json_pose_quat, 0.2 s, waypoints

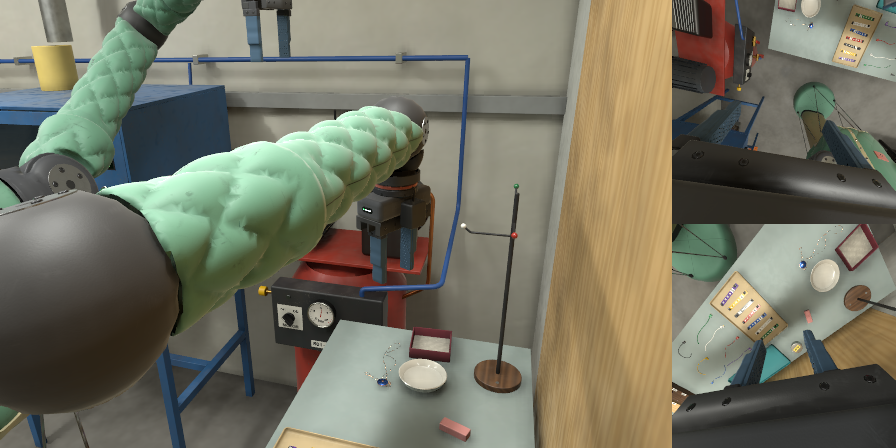R 680 289 1118, 0 0 -100, 48 88 0, 51. L 405 500 1415, 0 0 -100, 0 -100 0, 110. Camera 821 -387 1461, -30 88 -37, 95 31 -3
{"right": {"position": [0.680, 0.289, 1.118], "rotation": [0.001, 0.249, 0.968, -0.001], "gripper": 0.051}, "left": {"position": [0.405, 0.500, 1.415], "rotation": [0.000, 1.000, 0.001, 0.000], "gripper": 0.110}}

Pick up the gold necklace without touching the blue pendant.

{"right": {"position": [0.671, 0.320, 1.075], "rotation": [0.000, 0.296, 0.955, -0.002], "gripper": 0.044}, "left": {"position": [0.405, 0.499, 1.416]}}
